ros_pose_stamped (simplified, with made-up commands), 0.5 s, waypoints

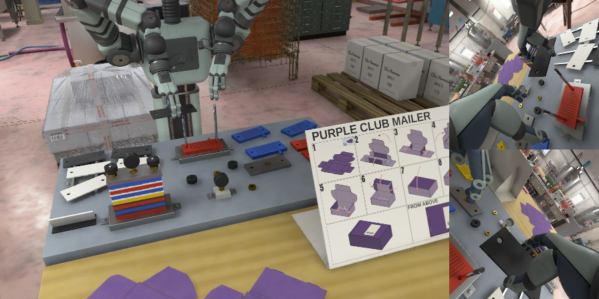R 466 -87 194, 0 0 -100, 100 7 0, 57, tips 12 4 104, 20 74 105, 5 74 105, -8 35 47. L 419 65 215, -2 -2 -100, -89 45 1, 68, tips 13 1 105, 20 -80 106, 5 -80 105, -8 -34 55. Base. Camera 1526 -209 648, -84 22 -49, 28 96 -4
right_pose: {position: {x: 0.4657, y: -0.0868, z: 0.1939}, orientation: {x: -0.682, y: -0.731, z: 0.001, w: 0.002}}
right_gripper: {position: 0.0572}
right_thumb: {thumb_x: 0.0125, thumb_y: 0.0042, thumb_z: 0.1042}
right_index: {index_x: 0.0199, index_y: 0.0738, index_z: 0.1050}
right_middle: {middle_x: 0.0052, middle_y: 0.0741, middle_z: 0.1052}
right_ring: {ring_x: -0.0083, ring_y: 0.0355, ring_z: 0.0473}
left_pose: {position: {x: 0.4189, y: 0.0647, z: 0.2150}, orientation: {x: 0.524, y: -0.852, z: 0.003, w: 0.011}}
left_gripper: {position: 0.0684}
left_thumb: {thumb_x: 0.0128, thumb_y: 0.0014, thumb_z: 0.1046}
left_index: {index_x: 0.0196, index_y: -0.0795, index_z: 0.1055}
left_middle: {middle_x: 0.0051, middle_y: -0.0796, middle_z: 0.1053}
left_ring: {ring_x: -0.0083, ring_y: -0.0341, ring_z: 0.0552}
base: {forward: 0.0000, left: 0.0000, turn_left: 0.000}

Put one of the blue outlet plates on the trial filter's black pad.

right_pose: {position: {x: 0.4329, y: -0.0200, z: 0.1889}, orientation: {x: -0.682, y: -0.731, z: 0.002, w: 0.003}}
right_gripper: {position: 0.0422}
right_thumb: {thumb_x: 0.0134, thumb_y: 0.0138, thumb_z: 0.1042}
right_index: {index_x: 0.0191, index_y: 0.0681, index_z: 0.1051}
right_middle: {middle_x: 0.0052, middle_y: 0.0695, middle_z: 0.1050}
right_ring: {ring_x: -0.0083, ring_y: 0.0346, ring_z: 0.0481}
left_pose: {position: {x: 0.4015, y: 0.1843, z: 0.1850}, orientation: {x: 0.121, y: -0.993, z: 0.007, w: 0.009}}
left_gripper: {position: 0.0680}
left_thumb: {thumb_x: 0.0129, thumb_y: 0.0013, thumb_z: 0.1046}
left_index: {index_x: 0.0195, index_y: -0.0790, index_z: 0.1055}
left_middle: {middle_x: 0.0051, middle_y: -0.0801, middle_z: 0.1053}
left_ring: {ring_x: -0.0083, ring_y: -0.0341, ring_z: 0.0553}
base: {forward: -0.0005, left: -0.0006, turn_left: 0.001}
